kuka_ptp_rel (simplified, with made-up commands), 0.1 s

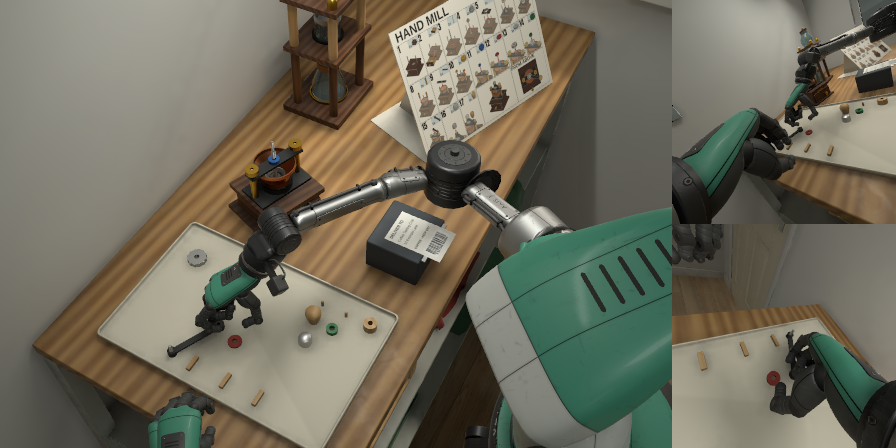R joints 93 49 -79 95 82 -55 24, 605 -115 891, -9 19 -98, 90 44 0, 20, tips 17 23 107, 17 71 108, 6 43 74, -10 40 66, -21 39 60. L joints 66 47 -43 94 114 -57 -35, 564 85 968, 1 -55 -83, -41 76 -51, 16, tips 15 -32 124, 21 -62 125, 4 -62 125, -13 -63 122, -28 -65 109. Torso joints 178. Base. Camera 256 473 2004, 16 -61 -78, -97 -25 -1

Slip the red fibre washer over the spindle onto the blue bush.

R: PTP_REL {A1 -0.08, A2 -0.26, A3 -0.07, A4 -0.06, A5 -0.26, A6 0.08, A7 0.25}
R: GRIP(19.9)
L: GRIP(15.7)
